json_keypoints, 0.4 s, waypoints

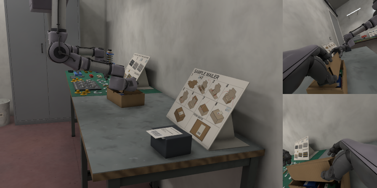R 416 -81 129, 16 88 -44, 97 -7 22, 56, tips 16 10 125, 23 80 125, 5 83 125, -11 40 62, -27 38 56. L 375 126 154, -11 -66 -75, -40 72 -57, 45, tips 15 -17 124, 23 -77 125, 5 -77 125, -11 -40 66, -27 -37 59. Base. Camera -159 -1442 420, 43 87 -23, 90 -44 3
{"right": {"points": [396.7, -186.6, 181.9, 378.8, -77.9, 120.8, 453.0, -83.1, 137.4], "thumb": [16.4, 10.2, 124.6], "index": [23.4, 79.5, 125.4], "middle": [5.0, 83.5, 125.3], "ring": [-11.4, 40.3, 62.4], "little": [-27.3, 38.4, 56.4]}, "left": {"points": [388.0, 204.6, 244.1, 362.1, 149.3, 135.8, 387.9, 102.6, 173.0], "thumb": [15.3, -16.9, 124.2], "index": [23.2, -76.8, 125.5], "middle": [5.0, -76.9, 125.3], "ring": [-11.3, -40.2, 66.0], "little": [-27.0, -37.3, 59.1]}, "base": [0.0, 0.0, 0.000]}

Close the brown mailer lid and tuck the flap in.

{"right": {"points": [393.1, -185.7, 172.7, 381.2, -77.5, 113.0, 443.5, -81.9, 126.8], "thumb": [15.4, 12.8, 124.6], "index": [23.3, 79.4, 125.5], "middle": [5.0, 81.8, 125.1], "ring": [-11.4, 40.4, 63.9], "little": [-27.2, 38.2, 57.8]}, "left": {"points": [388.2, 204.6, 244.2, 362.4, 149.2, 136.0, 388.0, 102.8, 172.9], "thumb": [15.4, -17.1, 124.3], "index": [23.1, -76.8, 125.5], "middle": [5.0, -77.0, 125.3], "ring": [-11.4, -40.3, 65.5], "little": [-27.3, -37.3, 59.2]}, "base": [0.0, -0.2, 0.000]}
